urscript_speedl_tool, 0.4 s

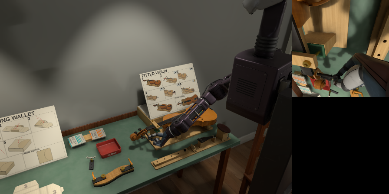R 16 817 993, -98 9 19, 7 99 -11, 0, tips 13 29 104, 14 44 106, 6 37 55, -8 34 50, -18 34 46. Base. Camera 903, -1 49 87, 100 1 0

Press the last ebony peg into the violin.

speedl(in_tool([0.009, -0.002, 0.010, -0.01, 0.00, -0.01]), a=5)
rq_move(254)
set_thumb([0.000, 0.000, 0.000])
set_index([0.000, 0.000, 0.000])
set_middle([0.000, 0.000, 0.000])
set_ring([0.000, 0.000, 0.000])
set_little([0.000, 0.000, 0.000])
set_base([0.000, 0.000, 0.000])
